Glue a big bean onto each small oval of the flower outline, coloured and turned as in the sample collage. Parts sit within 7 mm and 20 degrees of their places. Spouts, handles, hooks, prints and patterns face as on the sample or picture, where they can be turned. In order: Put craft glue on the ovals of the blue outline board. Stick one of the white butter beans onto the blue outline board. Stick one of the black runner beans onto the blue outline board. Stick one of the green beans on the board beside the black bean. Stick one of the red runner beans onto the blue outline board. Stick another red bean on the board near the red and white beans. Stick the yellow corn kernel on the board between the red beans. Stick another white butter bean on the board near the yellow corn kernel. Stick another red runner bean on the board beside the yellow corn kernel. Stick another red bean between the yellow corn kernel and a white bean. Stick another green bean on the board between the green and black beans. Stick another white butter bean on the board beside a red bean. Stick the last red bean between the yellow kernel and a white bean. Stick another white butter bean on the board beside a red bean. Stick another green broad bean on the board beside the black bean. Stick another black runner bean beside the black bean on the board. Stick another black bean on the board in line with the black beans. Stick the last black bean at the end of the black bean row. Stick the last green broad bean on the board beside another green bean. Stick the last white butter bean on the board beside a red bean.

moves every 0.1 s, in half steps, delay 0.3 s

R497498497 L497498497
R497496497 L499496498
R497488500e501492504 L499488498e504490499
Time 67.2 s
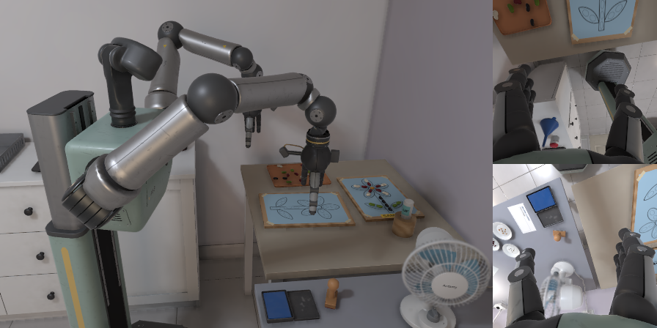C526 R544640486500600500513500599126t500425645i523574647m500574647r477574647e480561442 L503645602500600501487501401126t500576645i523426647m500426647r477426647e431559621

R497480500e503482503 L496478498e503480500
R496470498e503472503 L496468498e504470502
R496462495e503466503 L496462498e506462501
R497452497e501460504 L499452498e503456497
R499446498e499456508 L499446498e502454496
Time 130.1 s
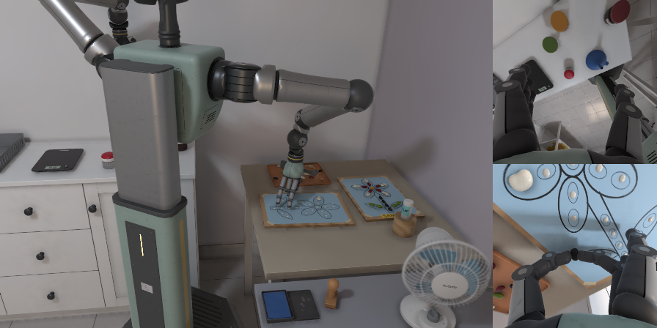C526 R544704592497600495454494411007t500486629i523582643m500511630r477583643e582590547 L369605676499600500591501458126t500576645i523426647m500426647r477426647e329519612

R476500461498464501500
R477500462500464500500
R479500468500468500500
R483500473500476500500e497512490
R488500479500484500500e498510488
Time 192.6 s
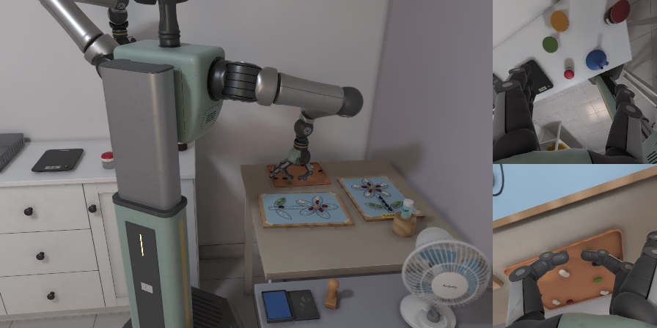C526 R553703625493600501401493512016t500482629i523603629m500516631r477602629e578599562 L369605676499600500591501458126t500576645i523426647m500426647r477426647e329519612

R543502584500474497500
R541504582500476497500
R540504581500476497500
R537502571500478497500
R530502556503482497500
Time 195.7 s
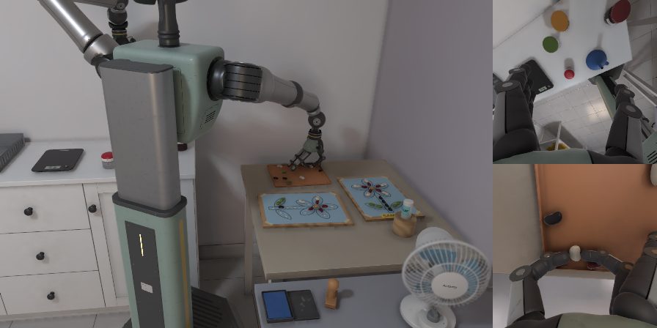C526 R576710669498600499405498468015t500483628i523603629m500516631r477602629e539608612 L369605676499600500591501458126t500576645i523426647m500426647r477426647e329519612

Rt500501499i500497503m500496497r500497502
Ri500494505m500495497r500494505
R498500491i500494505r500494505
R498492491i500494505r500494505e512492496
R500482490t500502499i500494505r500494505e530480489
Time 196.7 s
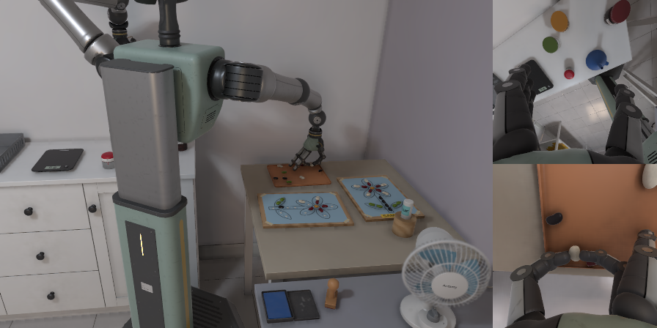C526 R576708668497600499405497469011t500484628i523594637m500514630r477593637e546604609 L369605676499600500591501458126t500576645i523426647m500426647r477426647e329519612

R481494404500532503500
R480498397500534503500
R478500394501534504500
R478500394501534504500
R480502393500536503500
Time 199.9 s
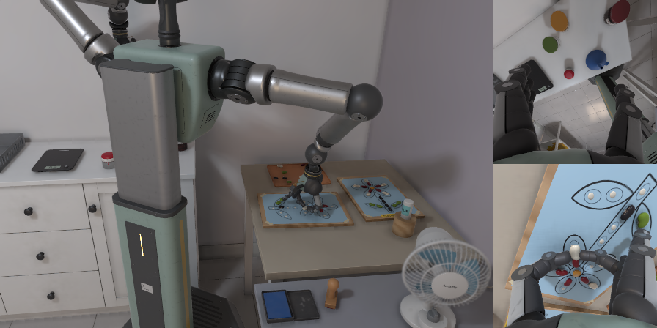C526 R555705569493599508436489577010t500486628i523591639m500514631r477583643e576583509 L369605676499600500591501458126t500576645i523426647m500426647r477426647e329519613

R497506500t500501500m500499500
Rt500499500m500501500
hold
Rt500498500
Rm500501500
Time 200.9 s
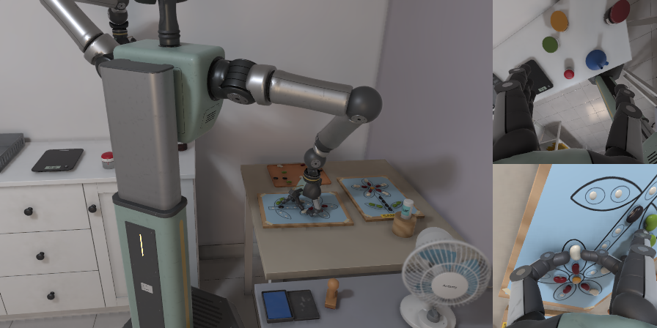C526 R554709569494599509436489576015t500483628i523591639m500516631r477583642e576585511 L369605676499600500591501458126t500576645i523426647m500426647r477426647e329519613

R502474512499502498500i500503498m500499500r500505497
R502470524i500506495r500511493
R504476549500504500500t500500501i500509493r500513492
R504484569501506502500r500511493
R507492587501508502500i500507494m500499500r500508495
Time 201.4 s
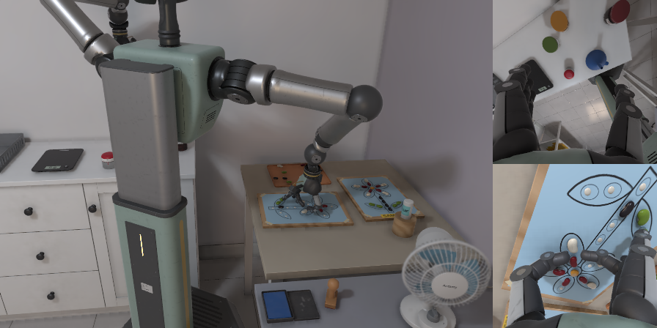C526 R555704571494599508437490577014t500484628i523592638m500516631r477585641e576584510 L369605676499600500591501458126t500576645i523426647m500426647r477426647e329519613

R510498598500508500500r500507495e516536580
R510500603500508500500i500504496r500505496
R510500603500508500500
R507502600501508502500i500504496
R509500599503508500500r500501499
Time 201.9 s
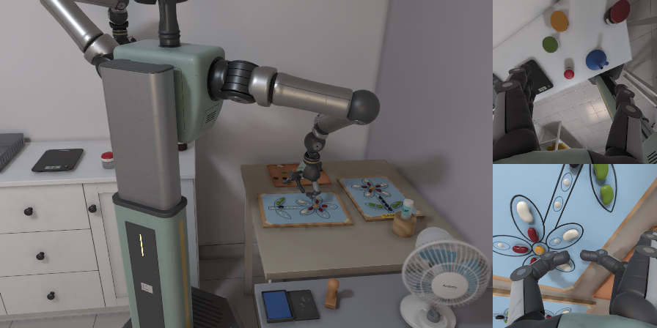C526 R557702593494599509442489581014t500484629i523598633m500515631r477600631e579591524 L369605676499600500591501458126t500576645i523426647m500426647r477426647e329519613

R509502599503508500500
R508502602502506499500
R510502600500506500500e483514594
R508502602501508502500i500504496
R510502600503508500500
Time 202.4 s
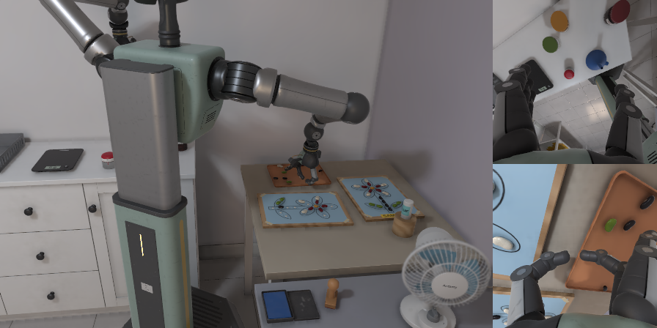C526 R561703622494599511448488585013t500484629i523598633m500515631r477602630e580600547 L369605676499600500591501458126t500576645i523426647m500426647r477426647e329519613

R509502599502508499500r500502498
R509502599502508499500
R507502597503508500500i500504496
R507502585503506500500
R506500570500506500500
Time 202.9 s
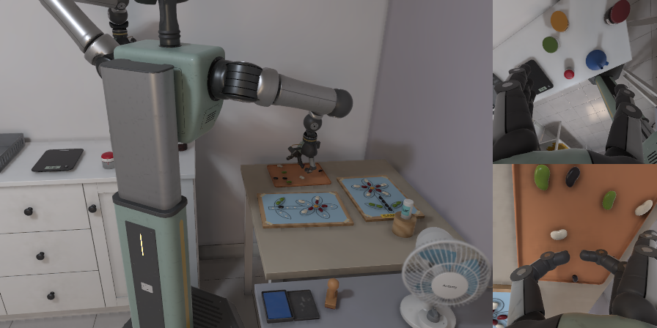C526 R564704648494599511454487588013t500484629i523598633m500515631r477601630e573604572 L369605676499600500591501458126t500576645i523426647m500426647r477426647e329519612

R505500547
R503500526502502499500i500504496
hold
hold
R500498497
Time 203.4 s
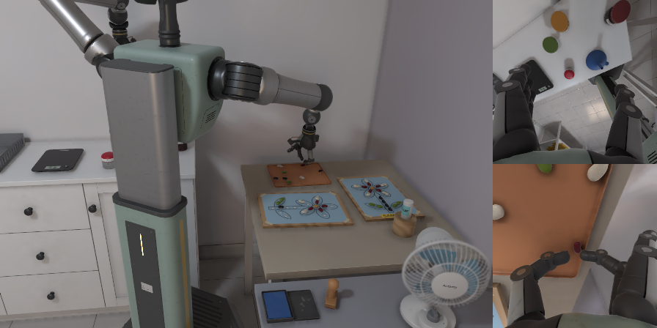C526 R566704670494599512459487590013t500484629i523598633m500515631r477601631e561605593 L369605676499600500591501458126t500576645i523426647m500426647r477426647e329519612

hold
R500500500i500504496
R501514502496500498500
R500526503493498498500
R498526501
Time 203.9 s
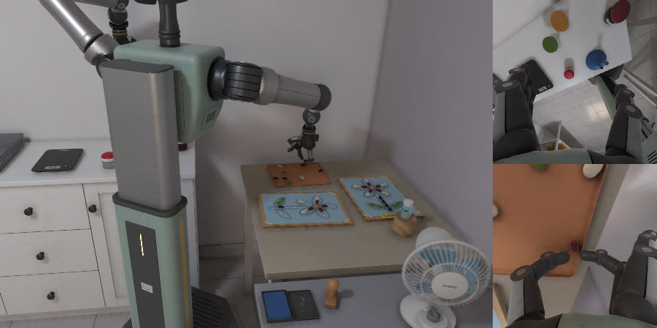C526 R567704671495599513459486590013t500484629i523597634m500515631r477601631e560605594 L369605676499600500591501458126t500576645i523426647m500426647r477426647e329519612

R500516497499500498500
R504506489i500504497
R506500485
R507500484
R507498486i500504496
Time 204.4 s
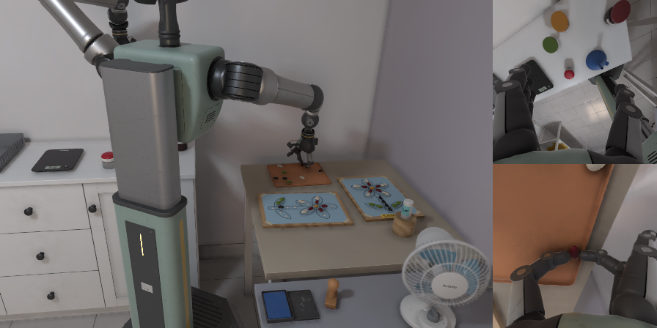C526 R567709672496599510458490590013t500484629i523597634m500515631r477601631e555607599 L369605676499600500591501458126t500576645i523426647m500426647r477426647e329519612

R502500493
R499502498i500504497
R497502500
R499502498
Ri500501499
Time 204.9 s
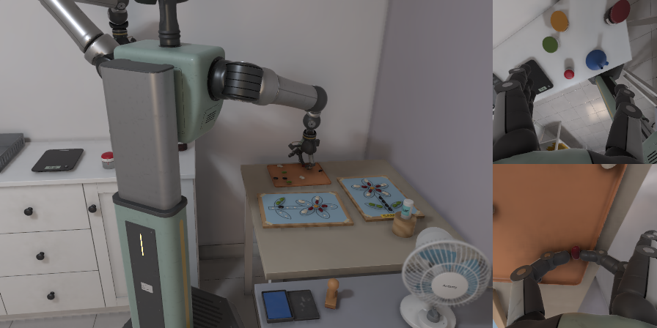C526 R568710669496599510458490590013t500484629i523599632m500515631r477601631e557608596 L369605676499600500591501458126t500576645i523426647m500426647r477426647e329519612

hold
Rt500501500m500498500r500502498
Rt500505500m500495500
Rm500495500
Rt500501501m500499500
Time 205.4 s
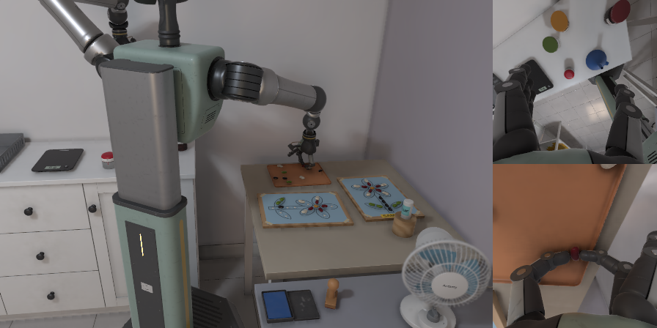C526 R568710669496599510458490590013t500484629i523603629m500515631r477601631e557608597 L369605676499600500591501458126t500576645i523426647m500426647r477426647e329519612

Rt500500499i500499501m500497498r500501499
Rt500501498i500494505m500494496r500498502
R499500498r500495504
R499492498t500503499i500494505r500494505
R500480497i500494505m500495498r500494504
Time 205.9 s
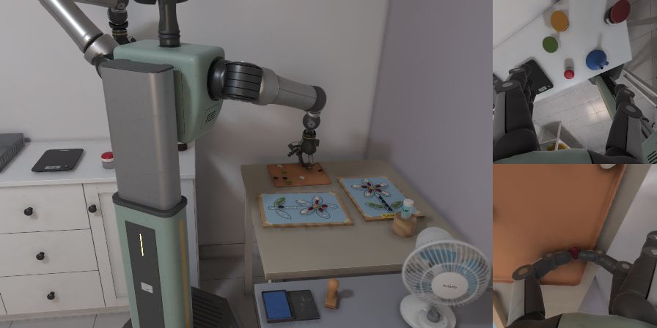C526 R568710670496599510458490590009t500486629i523602630m500513631r477600631e557608597 L369605676499600500591501458126t500576645i523426647m500426647r477426647e329519612

R501468489500502500500i500494505r500495503
R501462479500506500500i500494504r500496503
R498468460500512500500i500497502r500494504e538486458
R497476440500520500500e547486438
R495486419500526500500i500497501m500495498r500498501
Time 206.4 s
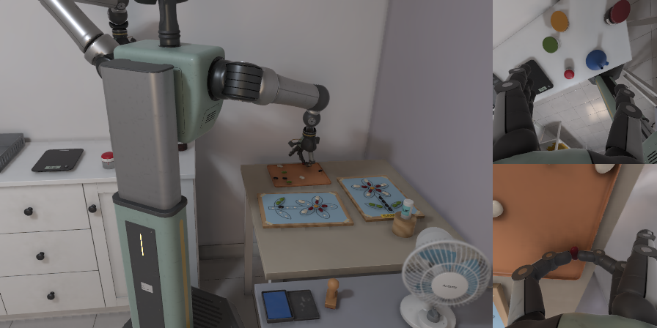C526 R568706668496599509459490591007t500486628i523593637m500511630r477592638e559606595 L369605676499600500591501458126t500576645i523426647m500426647r477426647e329519612

R494496404500530500500i500497502r500499501
R495500399500532500500i500496502r500499501
R492500398498534501500i500496502r500499501
R492502398498534501500t500503499r500502498
R492504398497534500500i500497502r500504497
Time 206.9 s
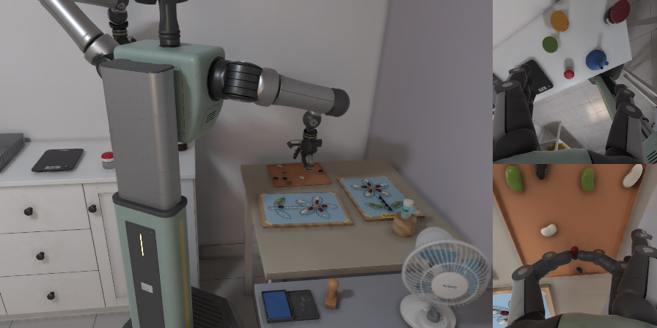C526 R566702648499599510481490598007t500486628i523588640m500511631r477588640e572604575 L369605676499600500591501458126t500576645i523426647m500426647r477426647e329519612

R492502398497534500500
R493504397498534501500
R493504397500532500500e511476421
R493502397500532500500
R493502397498534501500
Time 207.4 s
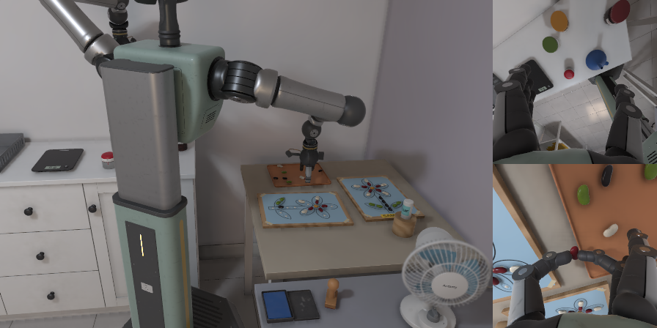C526 R564703623502600509511491599007t500486629i523584643m500511631r477587641e578603551 L369605676499600500591501458126t500576645i523426647m500426647r477426647e329519612

R491504401498532501500
R493504413498528501500
R494502430498524501500
R496500451500516500500
R496500470500510500500
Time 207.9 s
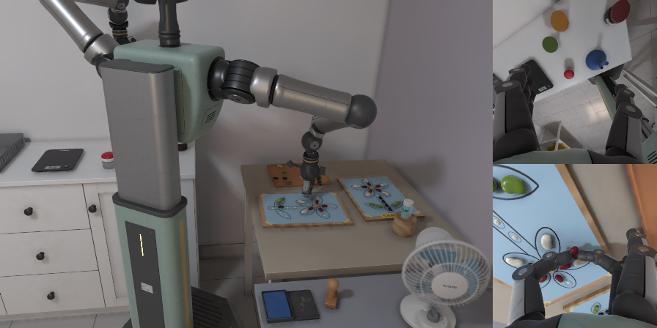C526 R561704592504600507544492590007t500486629i523583643m500511631r477587641e580596529 L369605676499600500591501458126t500576645i523426647m500426647r477426647e329519613

R497500484
hold
hold
hold
R498510501
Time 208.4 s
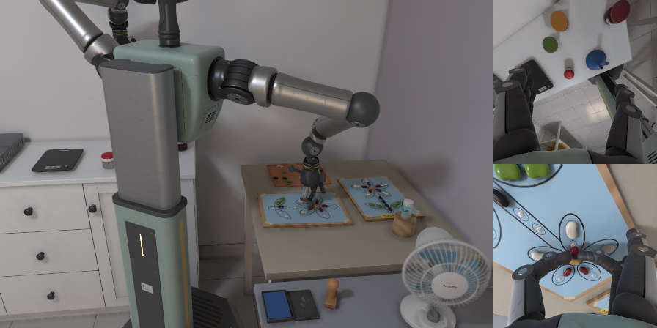C526 R560704583504600506554493584007t500486629i523583643m500511631r477587641e578592520 L369605676499600500591501458126t500576645i523426647m500426647r477426647e329519613

R498520501
R499520498
R499514498t500502499i500501499m500496498r500503498
Rt500501499i500500499m500498499r500501499
Rt500499500i500499501m500501500r500501500
hold
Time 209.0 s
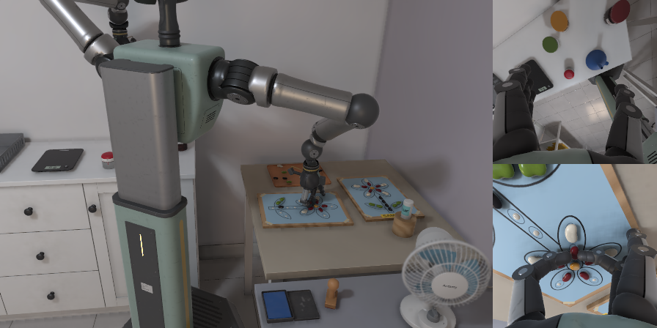C526 R560707583504600506554493584007t500486629i523583643m500511631r477587641e579593521 L369605676499600500591501458126t500576645i523426647m500426647r477426647e329519613

Rt500499500m500501500
Rt500498500m500501500
Rt500498500i500500499m500503500
Ri500501499
R499500498i500500499m500502500r500501500
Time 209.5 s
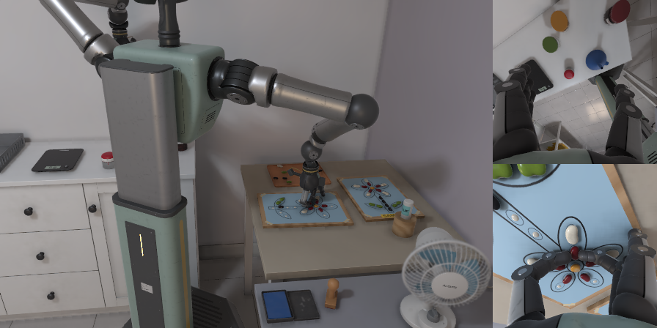C526 R560708583505600507554492584009t500486629i523585642m500513631r477587641e578594521 L369605676499600500591501458126t500576645i523426647m500426647r477426647e329519613

R499492498t500498500i500499501m500502500
R498484501
R496474511i500503499r500503498
R493468523500498500500i500510493r500506496
R488474546r500511492
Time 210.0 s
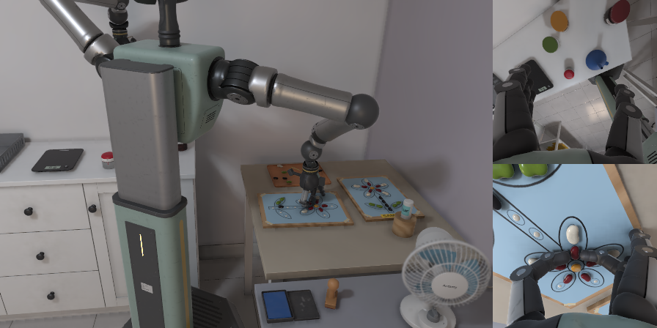C526 R560708583504600506554492584014t500484629i523586641m500515631r477589640e578593521 L369605676499600500591501458126t500576645i523426647m500426647r477426647e329519613

R482486564i500508494r500508494
R477494583i500509493
R474498591502500499500i500508494r500504496e500536588
R473500594r500504496e495532592
R473500594502498499500
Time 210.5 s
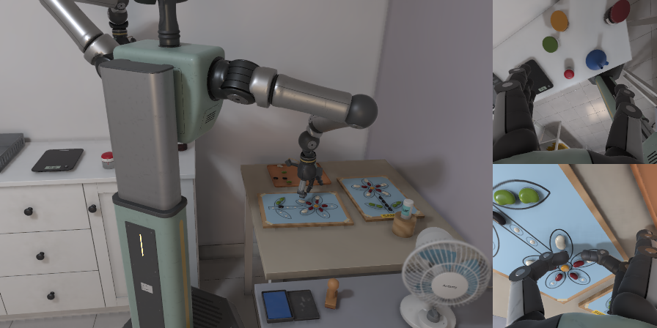C526 R558702593504600506553492585016t500482629i523594636m500516631r477596635e579596528 L369605676499600500591501458126t500576645i523426647m500426647r477426647e329519613

R472502595i500501499r500507494
R473502594
R473502594
R473502594503498500500r500502498
R472504595
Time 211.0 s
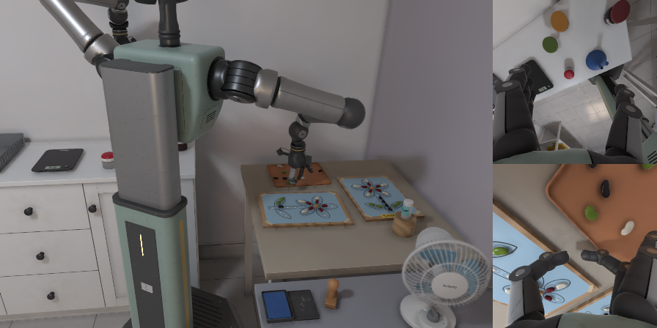C526 R551702619505600507552492585016t500482629i523602630m500516631r477597634e578606553 L369605676499600500591501458126t500576645i523426647m500426647r477426647e329519613

R475504593e460508587
R473502594e456502588
R475502590503500497500
R478502577
R482500564502498499500
